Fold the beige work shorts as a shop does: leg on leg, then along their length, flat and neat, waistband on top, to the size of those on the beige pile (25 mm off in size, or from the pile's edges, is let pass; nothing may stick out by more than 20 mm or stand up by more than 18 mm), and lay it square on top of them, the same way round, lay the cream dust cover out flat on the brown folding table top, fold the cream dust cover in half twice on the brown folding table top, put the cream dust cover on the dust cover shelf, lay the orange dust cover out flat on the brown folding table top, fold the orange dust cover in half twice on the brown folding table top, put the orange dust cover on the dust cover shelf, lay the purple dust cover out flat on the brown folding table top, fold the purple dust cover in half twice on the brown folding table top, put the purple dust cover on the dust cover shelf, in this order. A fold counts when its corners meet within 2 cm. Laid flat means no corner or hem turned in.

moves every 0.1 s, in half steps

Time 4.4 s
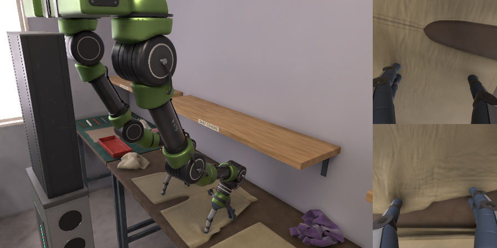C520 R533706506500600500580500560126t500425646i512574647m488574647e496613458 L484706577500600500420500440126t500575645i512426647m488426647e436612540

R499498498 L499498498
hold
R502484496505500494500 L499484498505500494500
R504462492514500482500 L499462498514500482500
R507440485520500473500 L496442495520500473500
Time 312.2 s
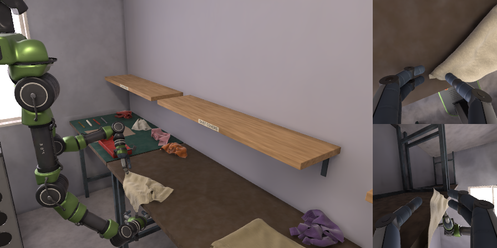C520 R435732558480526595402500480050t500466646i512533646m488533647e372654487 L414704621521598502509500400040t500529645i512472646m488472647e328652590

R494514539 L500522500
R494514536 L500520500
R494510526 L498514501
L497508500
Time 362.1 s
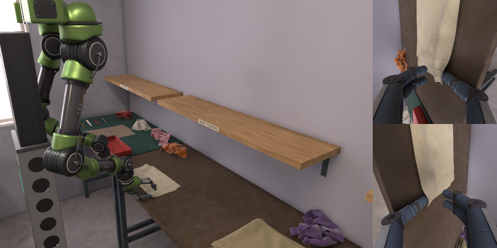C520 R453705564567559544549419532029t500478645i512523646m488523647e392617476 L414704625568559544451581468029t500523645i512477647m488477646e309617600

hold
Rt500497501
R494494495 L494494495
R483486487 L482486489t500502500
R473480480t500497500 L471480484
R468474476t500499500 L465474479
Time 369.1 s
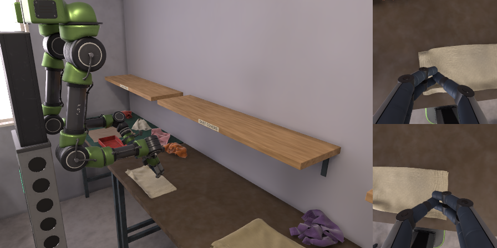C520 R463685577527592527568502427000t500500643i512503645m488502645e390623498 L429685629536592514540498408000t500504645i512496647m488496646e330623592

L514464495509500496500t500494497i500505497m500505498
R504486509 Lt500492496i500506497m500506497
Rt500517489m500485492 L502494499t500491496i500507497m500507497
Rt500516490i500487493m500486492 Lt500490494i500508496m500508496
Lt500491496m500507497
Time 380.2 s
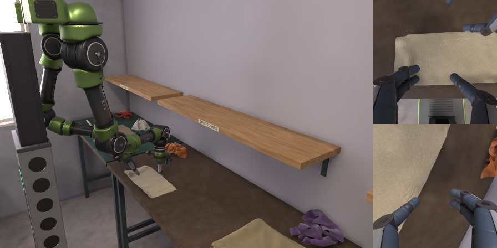C520 R469697611516589543525454585060t500461646i512538647m488538647e420623530 L428695603540587528547507412059t500539646i512463647m488462647e315620603

R469518518465422496500 L508512470504500495500
R469514515463422500500 L508512470505500496500
R468512511460424499500 L509512469505500496500
R470506507458424501500 L508512467505498496500
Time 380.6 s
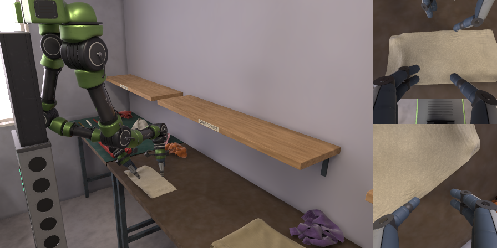C520 R464700614501596528485472595060t500461646i512538647m488538647e423620540 L430697599542586531547508412059t500539646i512463647m488462647e317620606

R472502503457426502500 L508512467505498496500
R474500499456430504500 L508514470505498496500
R480510500464446501500 L505522476
R489524498474464499500 L502532486
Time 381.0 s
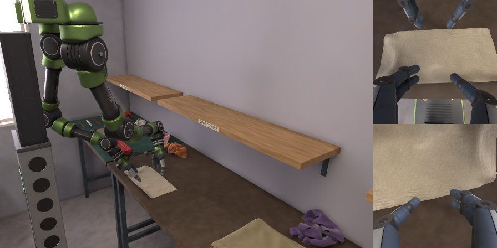C520 R459701614493600505450492586060t500461646i512538647m488538647e424615550 L431700595543584533548510413059t500539646i512463647m488462647e320621609

R493528497 L500532493
R498528497 L499528496
R498524497 L499524496
R499520498 L499520496
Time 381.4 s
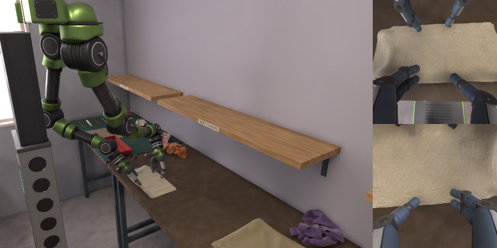C520 R459705613494600498443498582060t500461646i512538647m488538647e425612556 L431705594543584533548510413059t500539646i512463647m488462647e322622609

R499520498 L499520498
R499518498 L499518498
L499514498
R500506497 L499508498
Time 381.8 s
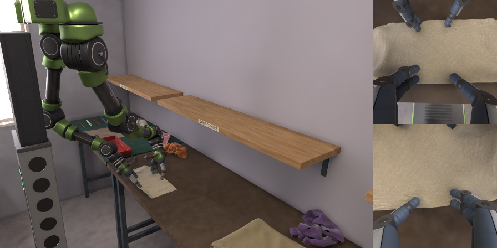C520 R459708613494600498443498582060t500461645i512538647m488538647e425611558 L431707594543584533548510413059t500538645i512463647m488462647e323622609

R500506497
Lt500502500
hold
Rm500501500
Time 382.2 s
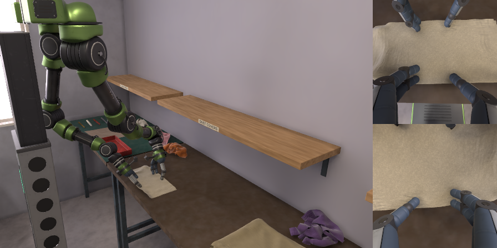C520 R459708614495600498443498582060t500461645i512538647m488538646e426611558 L431707594544584533548509413058t500538645i512463647m488462647e323622609

Rt500504500i500496500m500496500 Lt500497501i500504500m500504500
Rt500512500i500488500m500488500 Lt500488501i500512500m500512500
Ri500488500 Li500512500m500512500
Rt500508500i500488500m500488500 Lt500488500i500512500m500512500
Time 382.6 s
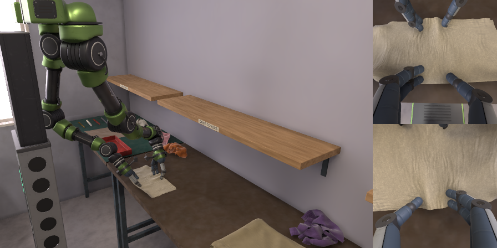C520 R459708613495600498443498582045t500468646i512528647m488531647e426611558 L432707593544584533548509413040t500529646i512473647m488472647e323622609

Rt500496500i500488500m500488500 Lt500487500i500513500m500512500
Ri500488500m500488500 Lt500487500i500513500m500513500
Ri500489500m500488500 L497506500500500500500t500495499i500502499m500502499
Rt500506499i500500499m500499499 Lt500495498i500504498m500508498
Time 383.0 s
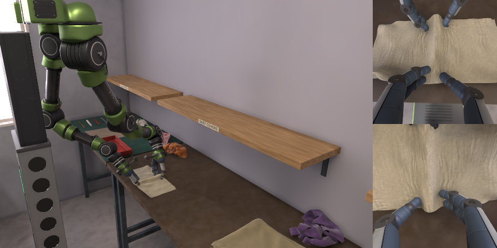C520 R459708614495600499443498582038t500464645i512515647m488523647e425611558 L431707594543584534548510413022t500518645i512483646m488476647e323622609

Rt500511498i500500498m500498498 Lt500493497i500506498m500511498
Rt500514498i500499498m500496498 Lt500492497i500508498m500512498
hold
Ri500497499
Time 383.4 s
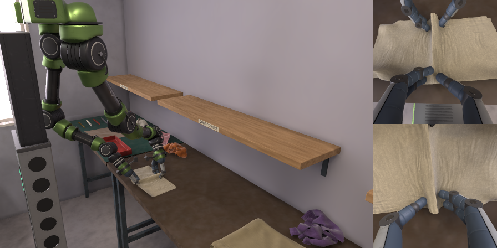C520 R459708614494600499443498582025t500477644i512515645m488523645e426611558 L431707594543583534548510413009t500510642i512490644m488478646e323622609

Rt500504500i500497500m500494500 Lt500499500i500501500
Ri500497500m500494500
Rt500503500i500497500m500494500
R501502494t500503499i500497499m500494499 L499504496
